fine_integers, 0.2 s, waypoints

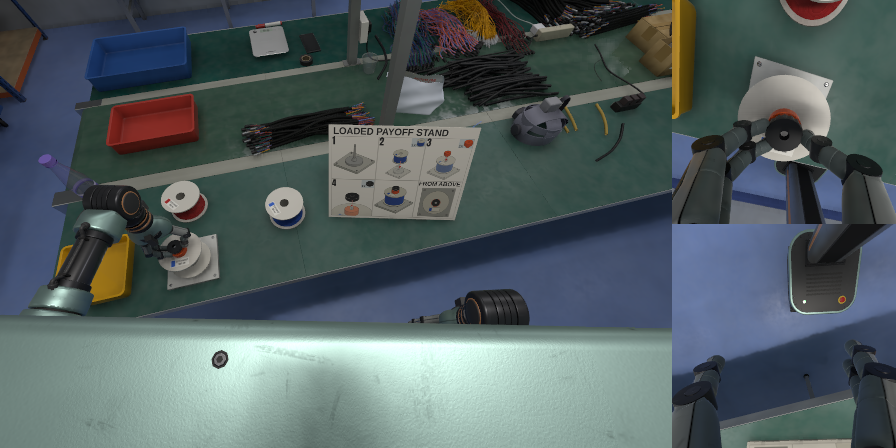R 197 -250 143, 0 0 -100, 0 100 0, 126, tips 0 -75 146, 12 74 147, -12 74 147. L 395 446 126, 0 0 -100, 47 -88 0, 29, tips 0 25 144, 12 -23 146, -12 -19 146. Base. Camera 113 1 842, 45 1 -89, 2 -100 0
19674,-24985,14287,5,31407,-24,12610,0,-7489,14559,1151,7365,14673,-1152,7365,14673,39510,44630,12608,30435,7644,-81,2865,0,2488,14438,1151,-2300,14613,-1151,-1874,14561,0,0,0

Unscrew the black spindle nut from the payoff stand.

19703,-24942,14293,4,31414,-35,12610,0,-7487,14560,1152,7360,14675,-1151,7360,14675,39732,44663,12640,27862,14410,-72,1395,0,-344,13177,1151,97,13712,-1151,35,13850,7,27,2
